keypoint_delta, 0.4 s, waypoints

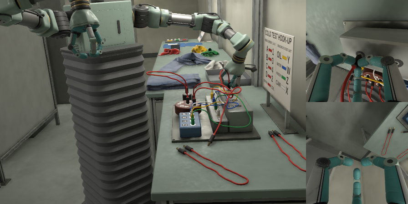R -212 153 1036, 12 97 -23, 99 -13 -3, 22, tips 0 -19 133, 16 9 132, -16 9 133. L 351 425 1567, -19 89 41, 38 45 -81, 11, tips 0 11 128, 14 -5 132, -13 -6 132. Base. Camera 561, -2 29 96, 100 8 0

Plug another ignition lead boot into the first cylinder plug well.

R500500500500500500501500500t500501500i499500500m500500500 L492492517516510465523527451t500496499i485506491m515507491 B500500500
